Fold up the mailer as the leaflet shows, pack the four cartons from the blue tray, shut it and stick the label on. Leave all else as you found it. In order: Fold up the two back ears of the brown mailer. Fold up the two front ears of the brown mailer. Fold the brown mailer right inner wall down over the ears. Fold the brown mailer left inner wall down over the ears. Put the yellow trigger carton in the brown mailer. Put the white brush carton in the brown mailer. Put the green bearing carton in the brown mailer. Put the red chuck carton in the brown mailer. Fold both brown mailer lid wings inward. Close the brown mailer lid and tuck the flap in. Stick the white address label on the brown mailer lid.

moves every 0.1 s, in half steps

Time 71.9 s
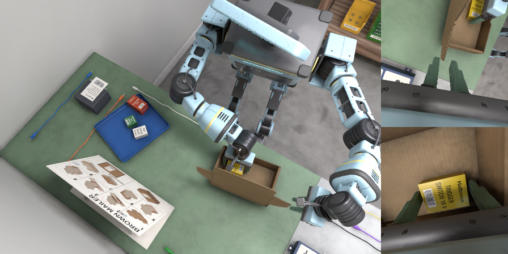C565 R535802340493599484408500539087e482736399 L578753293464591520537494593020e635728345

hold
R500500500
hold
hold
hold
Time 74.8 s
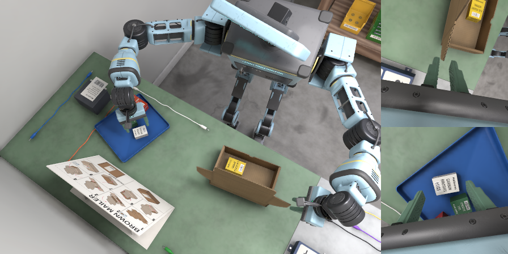C565 R430786381506599484406500466078e432736467 L578752293464591520537494593020e635728345

R500504500500500500500
R500522500
R498546501500498500500
R498566501
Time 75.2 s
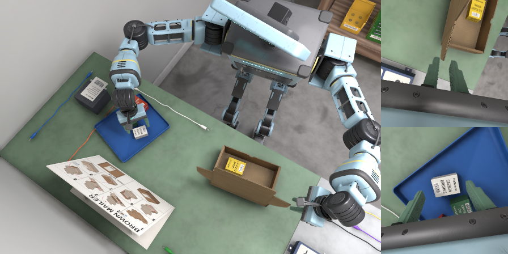C565 R430791382506599484406500466078e432738467 L578753293464591520537494593020e635728345

R498574501500500500497
R500556500
R500530500500500500497
R500512500
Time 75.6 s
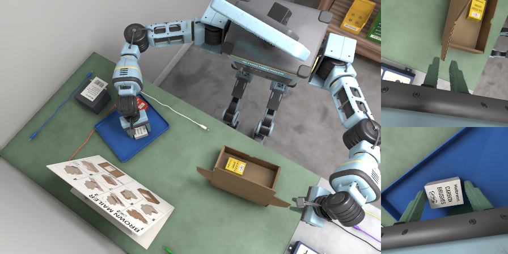C565 R429802382506599484406500466072e432742467 L578753293464591520537494593020e635728345

R500504500500500500497
hold
R500500500500500500497
hold
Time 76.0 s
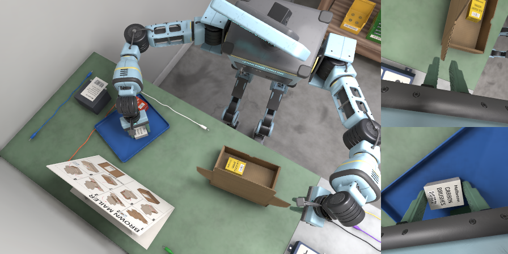C565 R429803382506599484406500466066e432742467 L578753293464591520537494593020e635728345

R500500500500500500497
hold
R500500500500500500497
hold
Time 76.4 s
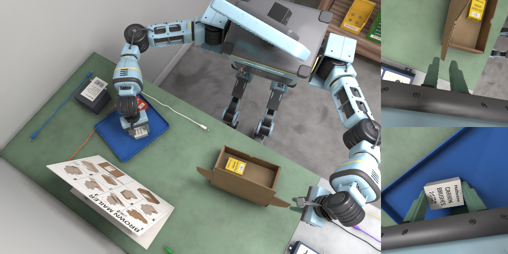C565 R429803382506599484406500466060e432742467 L578753293464591520537494593020e635728345

R500500500500500500497
hold
R500486500
R500464500500500500497
R500436500e501476507
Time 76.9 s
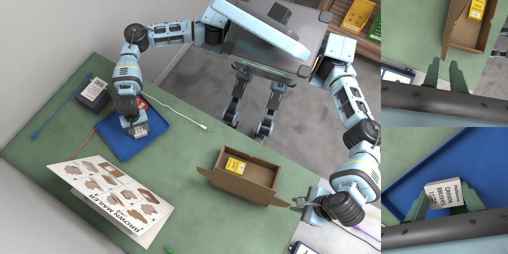C565 R429799382506599484406500465059e432741467 L578753293464591520537494593020e635728345

R500412500e501468504
R529420491500508500500e502470493
R576456478500522500500
R611480466500532500500
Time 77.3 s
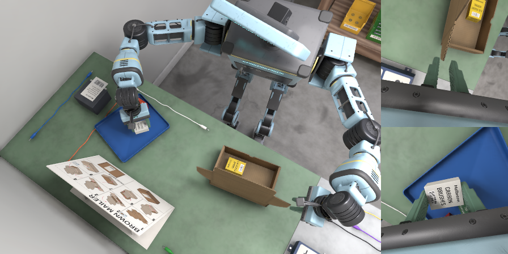C565 R437785380505598483404500473058e432736465 L578753293464591520537494593020e635728345

R622490465500536500500
R622490465500536500500e514482439
R619490464500536500500e521478429
R621488466500536500500e526474425
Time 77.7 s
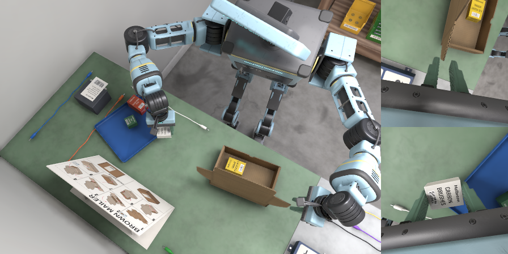C565 R463782372500598483400500499058e435732453 L578752293464591520537495593020e635728345

R621490466500536500500e534474419
R621488466500536500500
R621490466500538500500
R618490463500534500500
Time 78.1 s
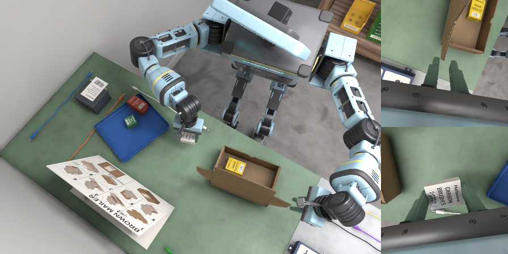C565 R489780364495599484403499526058e444727434 L578753293464591520537494593020e635728345

R618492460499526498500e573476409
R617498456499518498500
R615502450
R615504447
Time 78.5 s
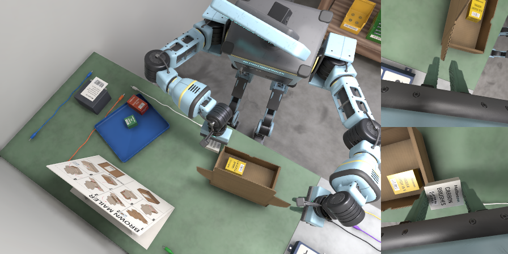C565 R515779355493599484408500539058e461724415 L578753293464591520537494593020e635728345

R614506445e601500427
R615506444e606500436
R615504444e614504443
R615504444e620510450
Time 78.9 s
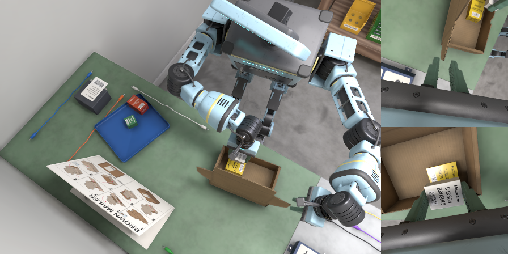C565 R540780343493599485408500539058e484725400 L578752293464591520537495593020e635728345

R614506445e628510459
R587504457e600510475
R543500479
hold
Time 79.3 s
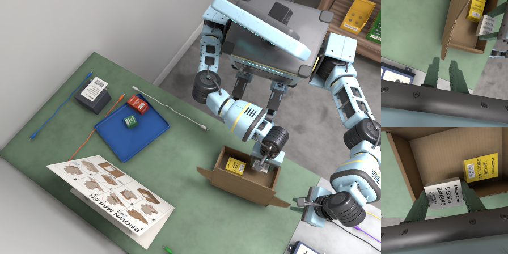C565 R558781334493599485408500539058e505727395 L579752293464591520537495593020e635728345

hold
hold
R499500498498500501500
R499502498
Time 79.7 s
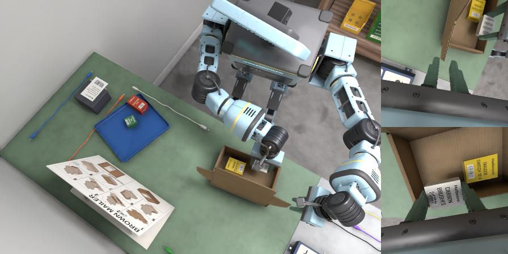C565 R558781334494599484408500539058e504727395 L578753293464591520537494593020e635728345

R499518498
R500538497
R500568497
R502586499
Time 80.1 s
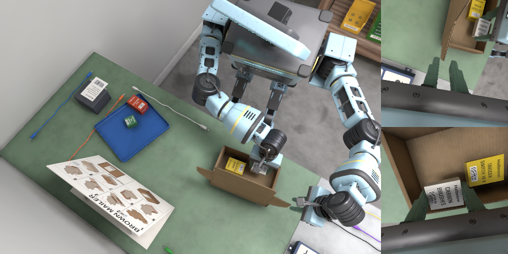C565 R557787334493598484408500539058e504731394 L578753293464591520537494593020e635728345

R501580502
R498560501500500500513e499528498
R500536500e500514500
R500518500e500508500
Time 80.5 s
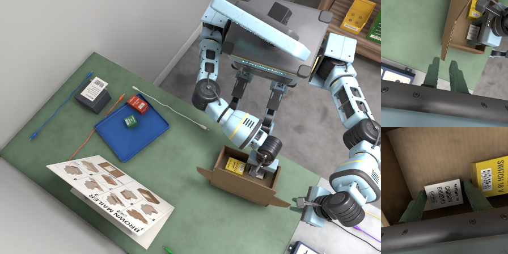C565 R557803334493598484408500539071e504738393 L578753293464591520537494593020e635728345

Re500502500
R500500500
hold
hold
hold
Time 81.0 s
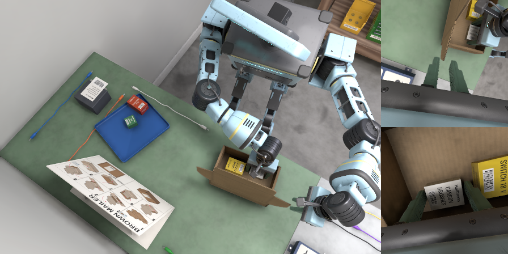C565 R558804334493598484408500539071e504739393 L578753293464591520537494593020e635728345

R500462500
R500424500
R499400498
R491404505500502500497e494444508
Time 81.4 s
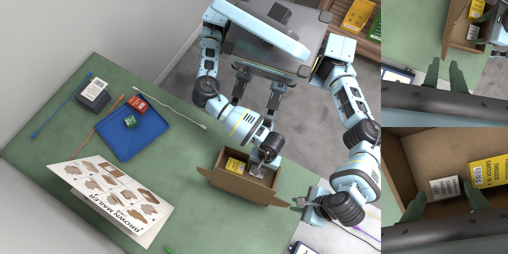C565 R558793334493598484408500539071e504732394 L578753293464591520537494593020e635728345

R450438521500508500500e448458516
R405480539500514500497e401476526 Le500500500
R380506550502518499500e382492534
R378506551502518499500e387492543
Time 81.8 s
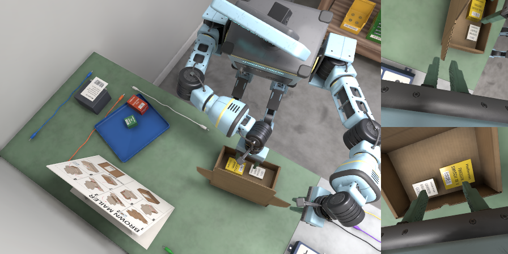C565 R544783339492598484411500545065e487726399 L578753293464591520537494593020e635728345

R381502551500518500500
R384504552501518502500
R381506551501518502500
R381506551503518500500e412502569
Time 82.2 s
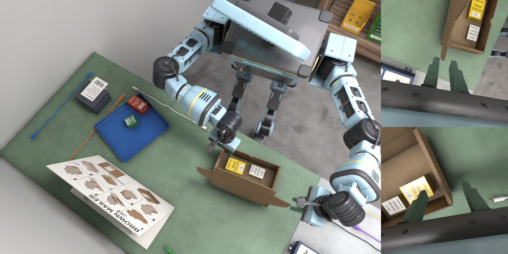C565 R519783350490598485418500557065e464725412 L578752293464591520537494593020e635728345

R379504553502518499500e417498578
R382502550500518500500e425498582
R382504550501518502500
R382502550501518502500
